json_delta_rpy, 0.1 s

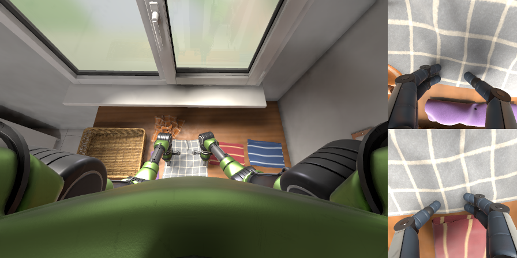R 274 -72 17, 1 0 -100, 100 0 1, 43, tips 0 -31 146, 12 29 147, -12 30 147. L 272 170 17, 1 0 -100, -100 1 -1, 43, tips 0 31 145, 12 -29 147, -12 -29 146. Base. Head 0 69. Camera 87 0 1054, 36 0 -93, 0 -100 0

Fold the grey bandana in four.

{"right": {"grip": 0.27}, "left": {"grip": 0.28}}
